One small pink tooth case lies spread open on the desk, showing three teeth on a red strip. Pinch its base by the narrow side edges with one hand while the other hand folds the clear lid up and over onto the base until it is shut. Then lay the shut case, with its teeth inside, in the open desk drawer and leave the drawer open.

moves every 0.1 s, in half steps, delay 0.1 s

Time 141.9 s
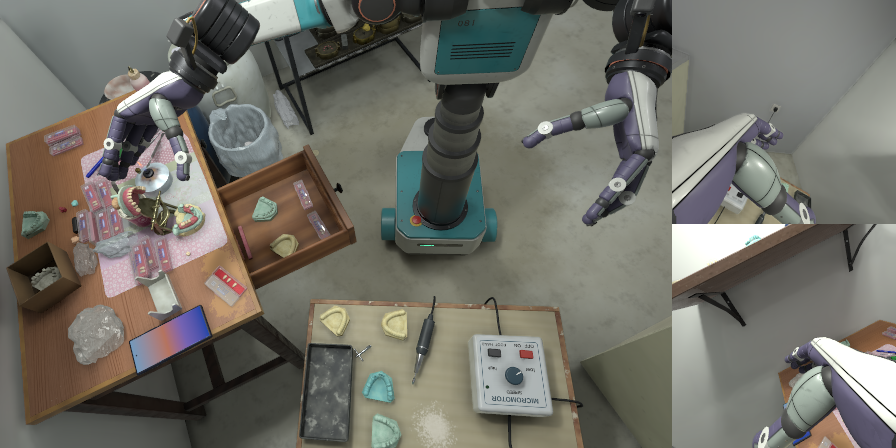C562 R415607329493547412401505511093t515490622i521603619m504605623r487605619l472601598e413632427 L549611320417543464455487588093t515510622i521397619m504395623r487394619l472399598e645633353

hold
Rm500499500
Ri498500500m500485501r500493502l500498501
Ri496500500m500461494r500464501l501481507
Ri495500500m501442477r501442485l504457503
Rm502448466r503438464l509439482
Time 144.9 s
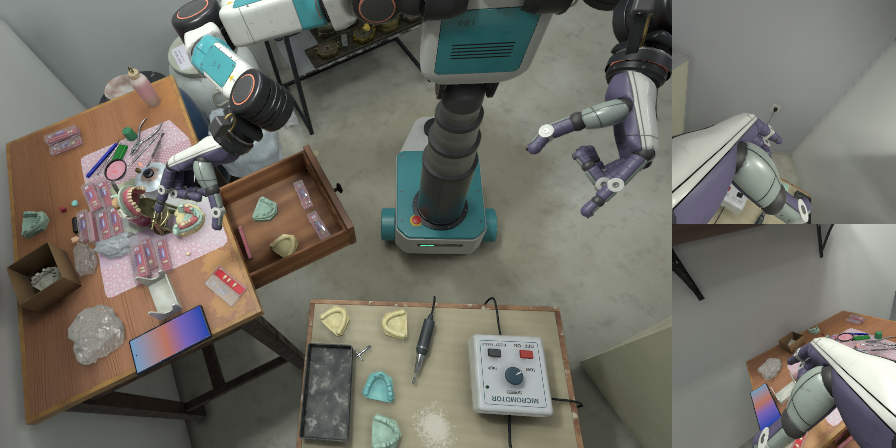C562 R416641329477561424406506533065t515490622i516603619m506537587r491531579l482532571e412627426 L549611320417543464455486588049t515499622i516405621m506464587r491469578l482468570e645633353

R502538499506508498500 L501498502t500497500i500502501
R500540500506508498500e497400480 Li499504501e503500500
R498532501506508498500e502446476 Lt500489500i500505501m500500498r500500499l501500499
R503532500505504496500e503482480 Lt500501500i500499500m500500499r500499500l500500501
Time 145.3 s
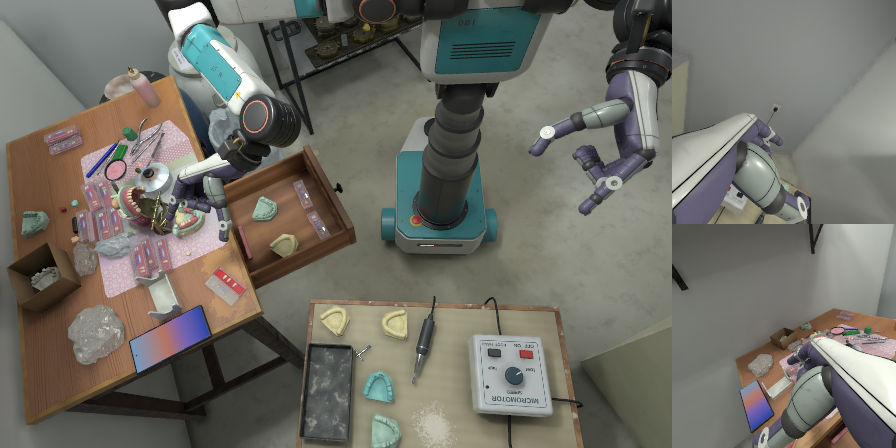C562 R416650329473564428408506539065t515490622i516603619m506537587r491531579l482532571e411610422 L549611320417543464455486588043t515495622i515409622m506464587r491469578l482468570e645632353

R502520499503504498500e499494486 Lt500499500i500501500
R502518499e500508487 Lt500502500i500502501m500500501
R502520499504502499500e500518490 Le497502500
R500518500504504499500e500522490 Lr500501500e498502501
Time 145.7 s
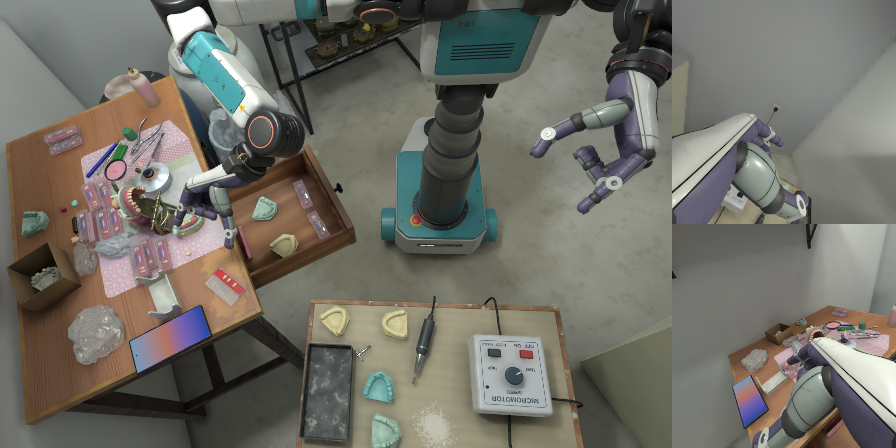C562 R416654329472566430409506541065t515490622i516603619m506537587r491531579l482532571e411610419 L549611320417543464455486588041t515493622i516410622m506464587r491468578l481468571e645633353

R500522503e500518490 Lt500492500i500508501m500500499r500501499l501500499
R498522501502504499500e500520493 Lt501477497i501523500m500501496r500501496l502500497e497502500
R499512498502502499500e501512494 Lt500502500i500501500m500499500r500500499l501499500
R500508503502502499500e502506499 Lt500508500i500493499m500500501r500500501
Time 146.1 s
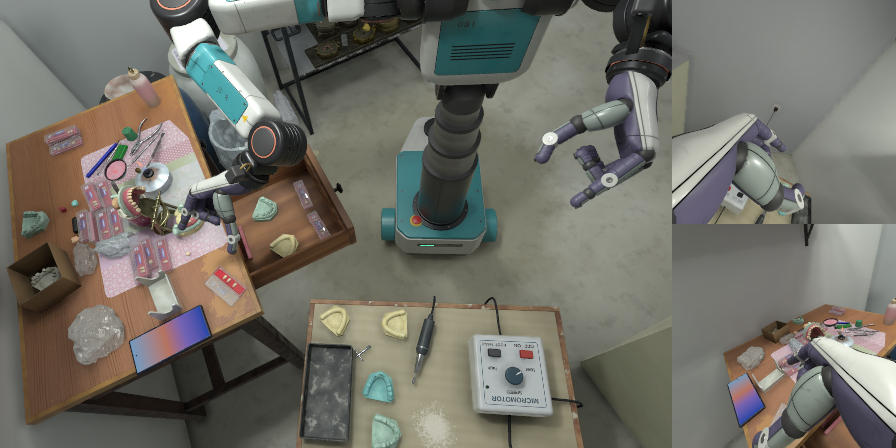C562 R416658329471568432410506544065t515490622i516603619m506537587r491531579l482532571e411614417 L549611320417543464455486588020t516480621i516425623m507464585r492469576l482468569e644633352

R500502503 Lm500499502
Ll500500501
Li499498500
R502500499 L500500497
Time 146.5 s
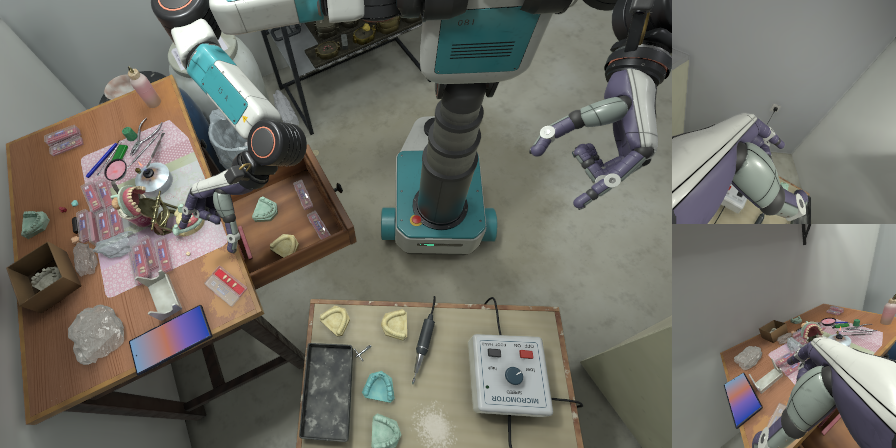C562 R416659330471568432411506544065t515490622i516603619m506537587r491531579l482532571e411614418 L549611321417543464455486588040t515493622i516412622m507463586r491469579l482468570e644633353

R502500496 L500500497
hold
hold
L501498502
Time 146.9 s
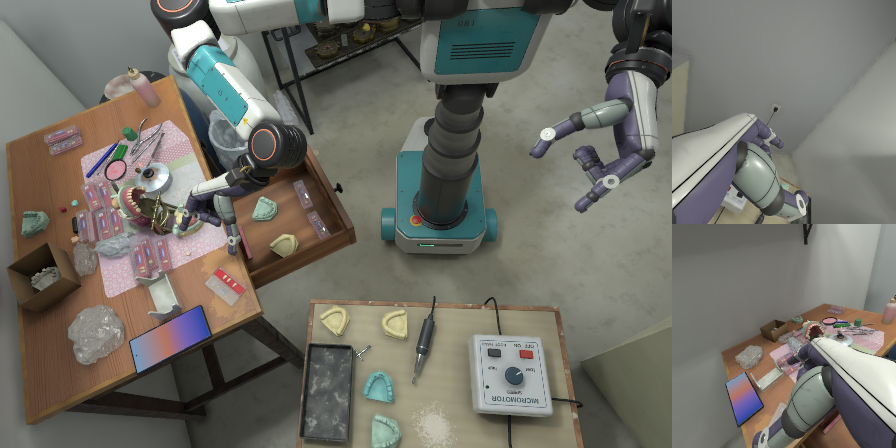C562 R416659329471568432410506544065t515490622i516603619m506537587r491531579l482532571e411614417 L549611320417543464455486588041t515493622i515412622m507463586r491469579l482468570e644633353

L500498503
R498498504
R495498504501502502500
R491498504
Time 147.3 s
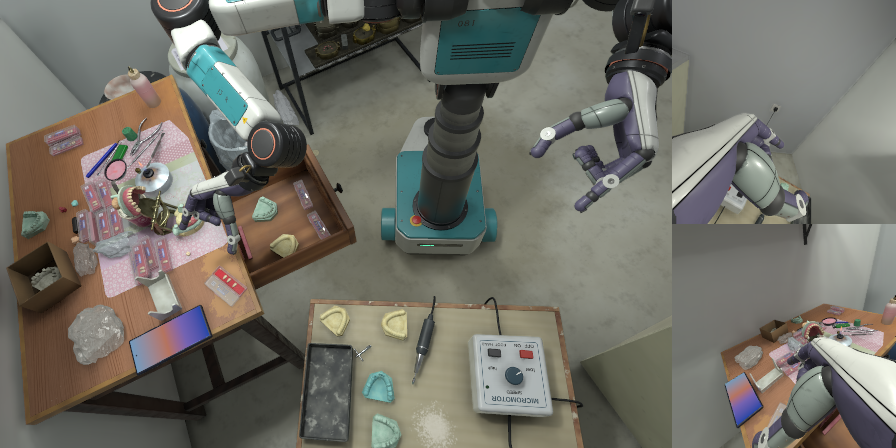C562 R415659330470568433411505545065t515490622i516603619m506537587r491531579l482532571e411614418 L549611320417543464455486588041t515493622i515412622m507463586r491469579l482468570e644633352

R486496508501504502500
R480496513500506503500
R474498515500508503500
R470498517500508503500
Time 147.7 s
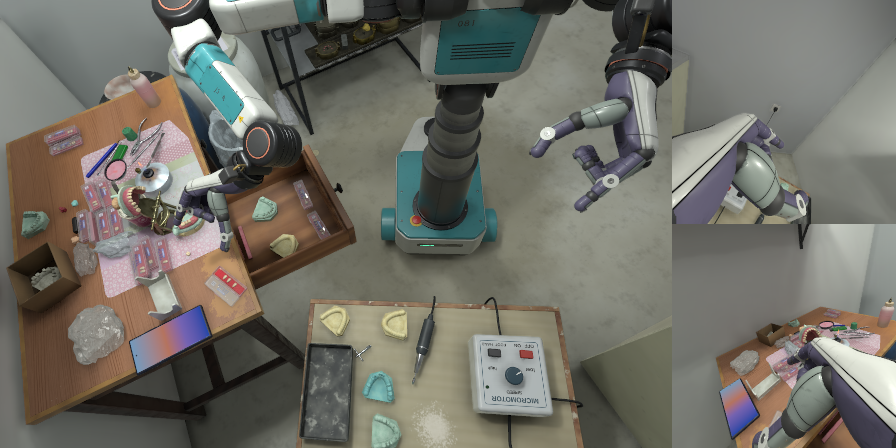C562 R411658332466568434413504548065t515490622i516603619m506537587r491531579l482532571e411615420 L549611320417543464455486588041t515493622i515412622m507463586r491469579l482468570e644633352

R468498521500510503500
R466502525502512503500
R465506527502512503500
R468508527501512502500
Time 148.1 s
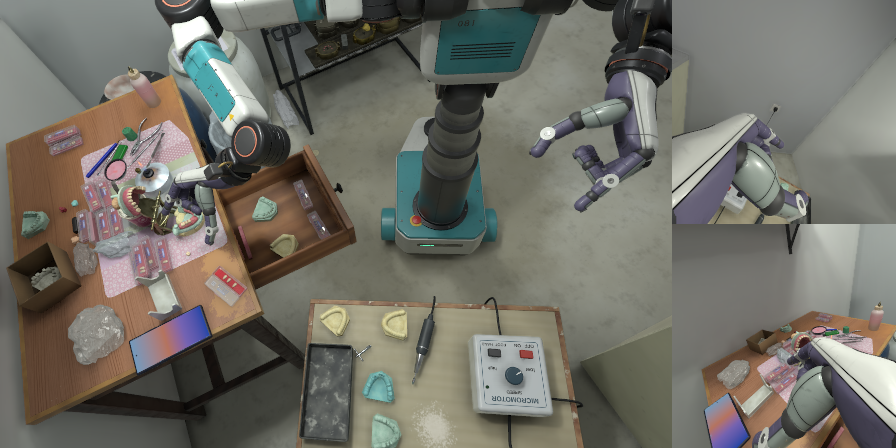C562 R403659337460567438417501555065t515490622i516603619m506537587r491531579l482532571e411617425 L549611320417543464455486588041t515493622i515412622m507463586r491469579l482468570e644633352

R469512529503512500500e501512522
R472516526502510499500e502514519
R477522522502510499500e502538519 Le505496504
R483526520503510498500e506548511
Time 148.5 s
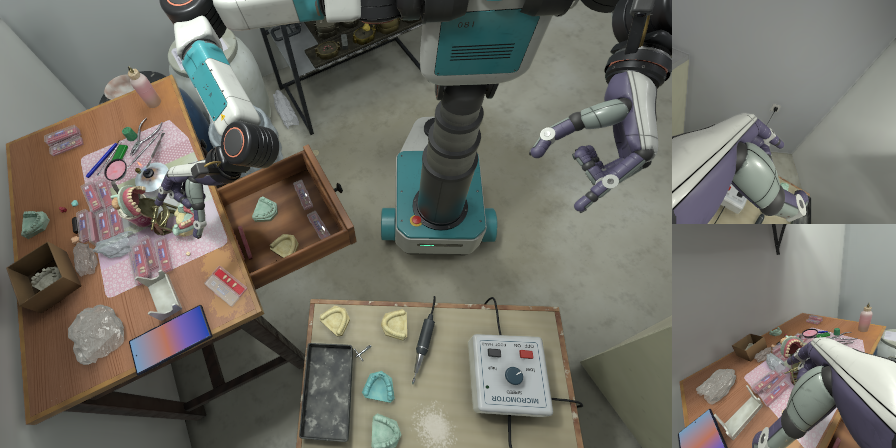C562 R397662343456568442421501561065t515490622i516603619m506537587r491531579l482532571e411619429 L549611320417543464455486588041t515493622i515412622m507463586r491469579l482468570e644633352

R489538518502510496500e508560507
R494550512505510494500e507562502
R502548503505506494500e508556494
R510538497504504495500e507544492
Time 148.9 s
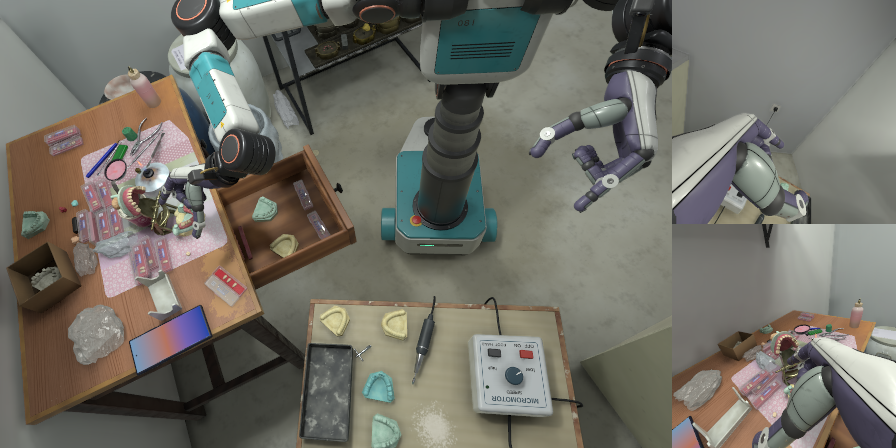C562 R395669345454571446425502566065t515490622i516603619m506537587r491531579l482532571e412628431 L549611320417543464455486588041t515493622i515412622m507463586r491469579l482468570e645633353

R517534492501502494500e509540486
R522532486501500494500e510538483
R526530481504498495500e509534476
R529526475504496495500e510532473
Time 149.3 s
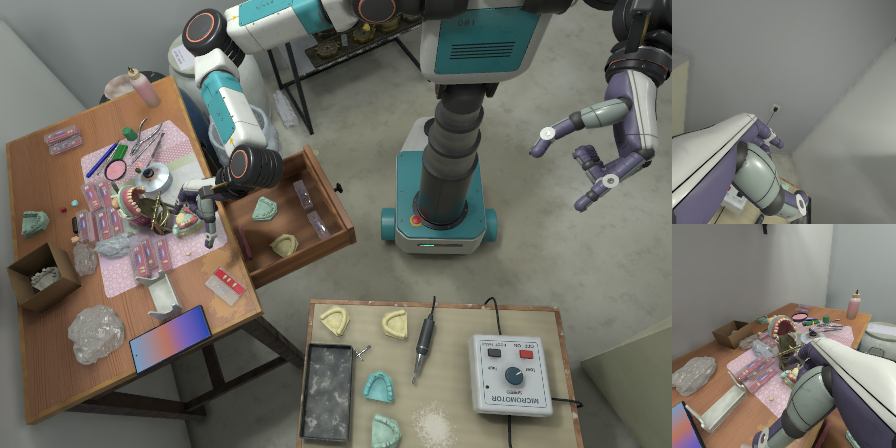C562 R399677343456574448426503567065t515490622i516603619m506537587r491531579l482532571e414637428 L549611320417543464455486588041t515493622i515412622m507463586r491469579l482468570e645632353

R531520471502494496500e510530473
R532516473502494499500e510524470 L501498502
R531514471502492499500e510520470
R530510470e508516474
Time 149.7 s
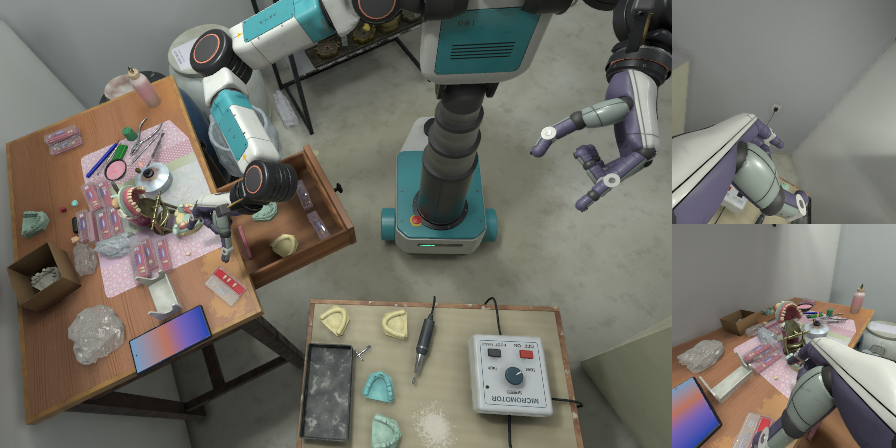C562 R407682336461576448422503563065t515490622i516603619m506537587r491531579l482532571e416645419 L549611320417543464455486588041t515493622i515412622m507463586r491469579l482468570e645633353

R528506474500494500500e508512474
R525502476500494500500e506508478
R522502479500494500500e506506478
R518500481500494500500e506504481
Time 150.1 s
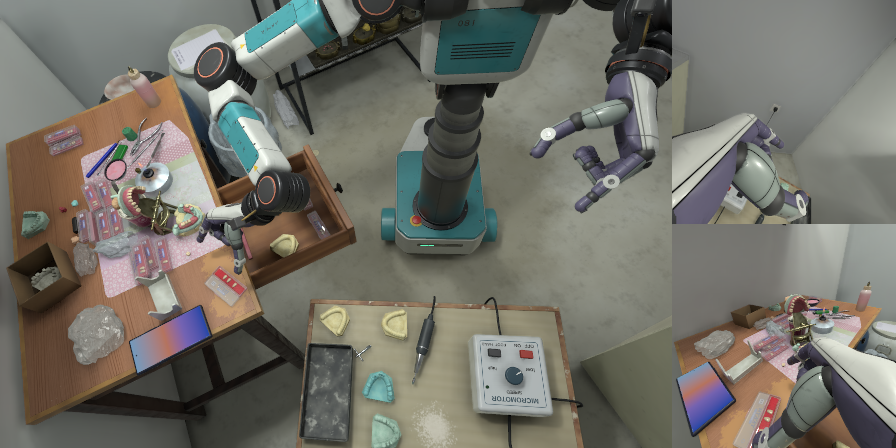C562 R413683330463576446420503560065t515490622i516603619m506537587r491531579l482532571e418647414 L549611320417543464455486588041t515493622i515412622m507463586r491469579l482468570e645633353

R516498485e504504485
R511498492500498500500e503502490
R506500495500498500500
hold
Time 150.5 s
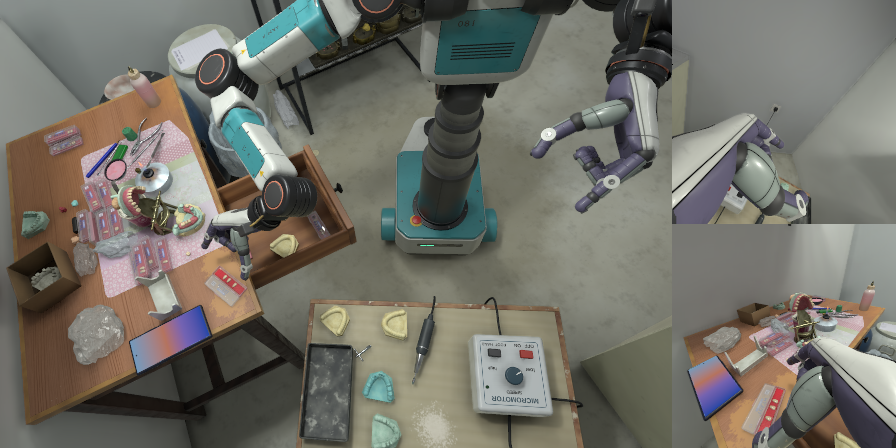C562 R415683328464576446419503558065t515490622i516603619m506537587r491531579l482532571e419647411 L549611320417543464455486588041t515493622i515412622m507463586r491469579l482468570e645633353

hold
hold
R500504500t500501500i500499500
R497508500
R495518496503502500500
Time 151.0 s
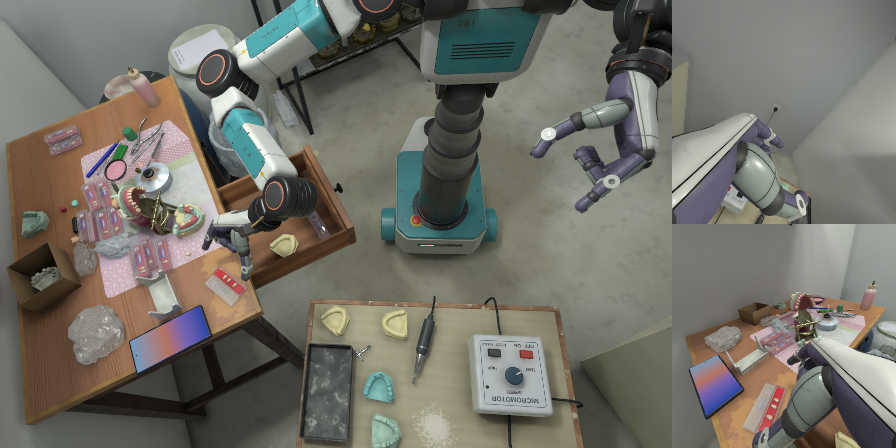C562 R415684327464576445419503558064t515491622i516602619m506537587r491531579l482532571e419648411 L549611320417543464455486588041t515493622i515412622m507463586r491469579l482468570e645633353

R495526494504504499500
R494532492504506499500
R494536492504506499500i500499501
R494538495504504499500i500501500
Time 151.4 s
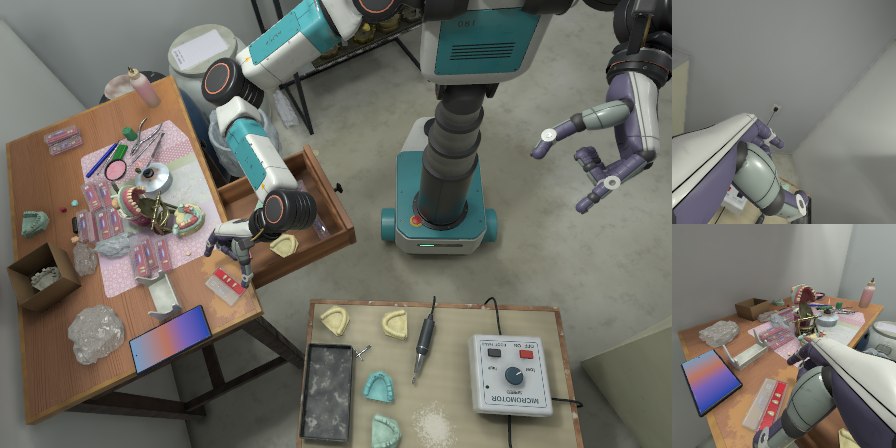C562 R414691326463578450421501561063t515491622i516602619m506537587r491531579l482532571e421652409 L549611320417543464455486588041t515493622i515412622m507463586r491469579l482468570e645633353

R494536495502502499500
R495536494
R498534494 L500500497
R499526496500500500500i500499500
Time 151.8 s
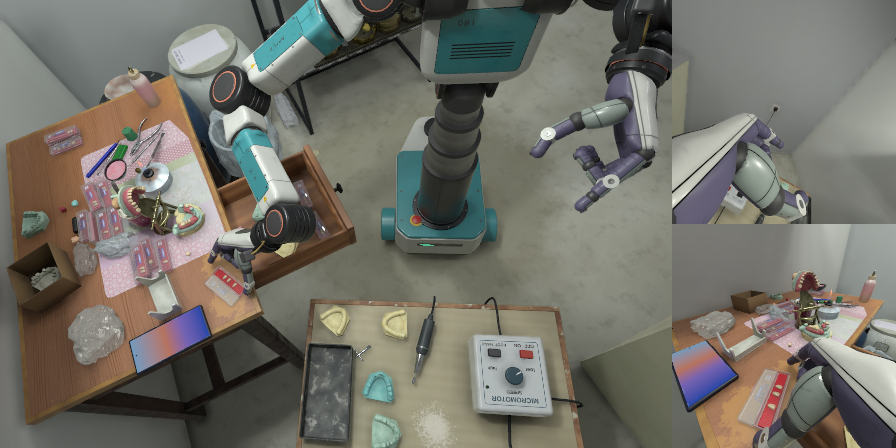C562 R412699325463579451421501562064t515491622i516603619m506537587r491531579l482532571e424656408 L549611320417543464455486588041t515493622i515412622m507463586r491469579l482468570e645633353

R499516498
R499514498
R497514500
hold
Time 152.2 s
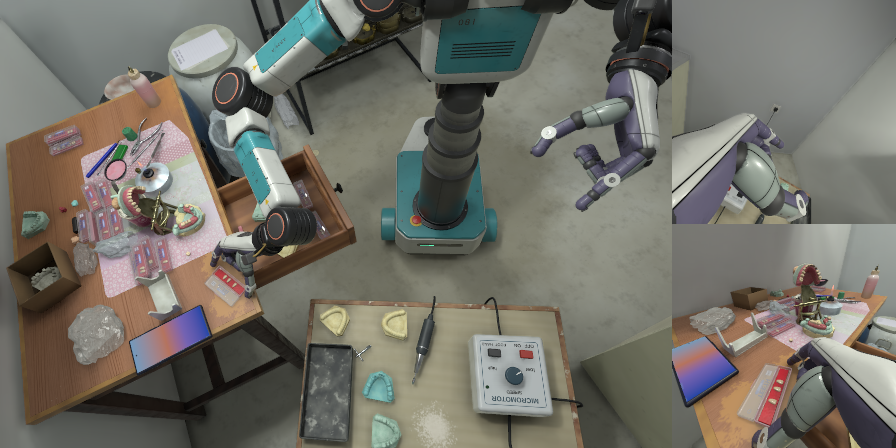C562 R412700325464578449421503561064t517490622i516602619m506537587r491531579l482532571e424656409 L549611320417543464455487588041t515493622i515412622m507463586r491469579l482468570e645633353

Rt498501500i500499500
Rt497501500
Rt497502500i500501500
R499510498t497503500i500501500
R499506498t498507500i500497501e502500489
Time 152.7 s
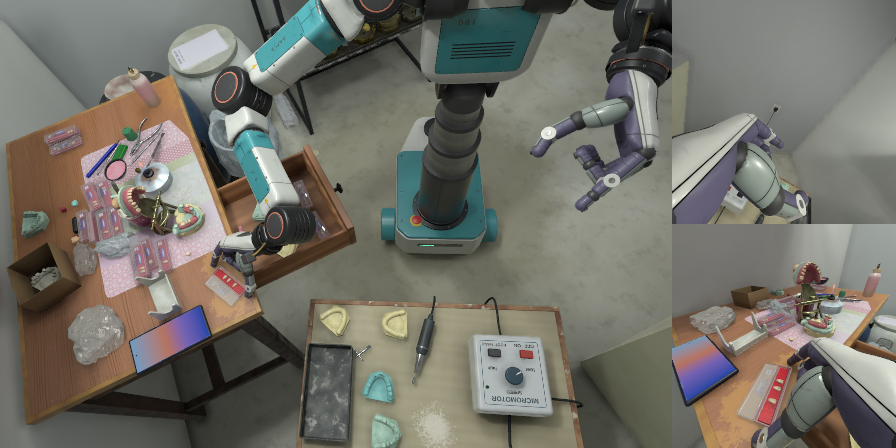C562 R413701325464578449421504561064t517491622i516602619m506537587r491531579l482532571e424656409 L549611320417543464455486588041t515493622i515412622m507463586r491469579l482468570e645633353

R497500500
Rt498507500
R496500501
Rt498506500
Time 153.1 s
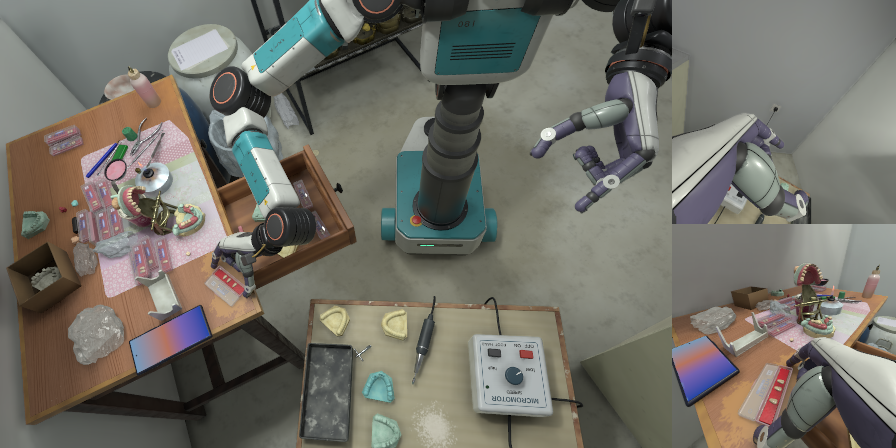C562 R412700324463579450421503562057t517496622i516599620m506537587r491531579l482532571e423656408 L549611320417543464455486588041t515493622i515412622m507463586r491469579l482468570e644633352

Rt498506500i500504499
Rt498506500
Rt498505500
Rt497505500
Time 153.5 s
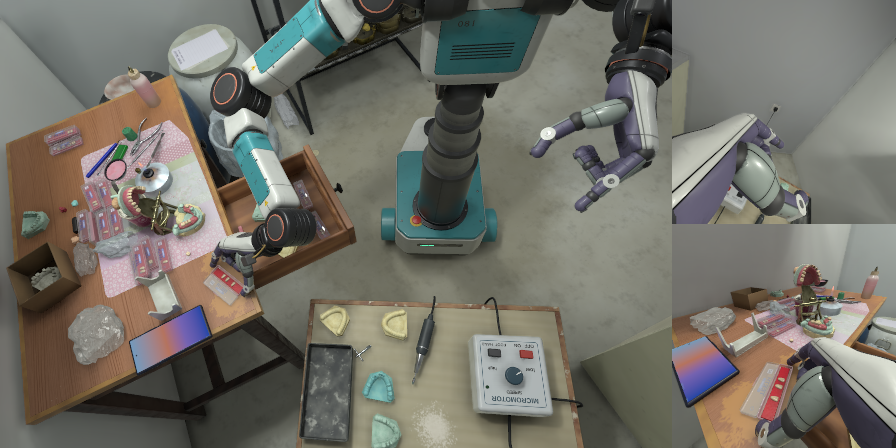C562 R412700324463578450421502562054t518501622i516603619m506537587r491531579l482532571e423656408 L549611320417543464455486588041t515493622i515412622m507463586r491469579l482468570e644633353

Rt497505500
hold
Rt497505500
hold
hold
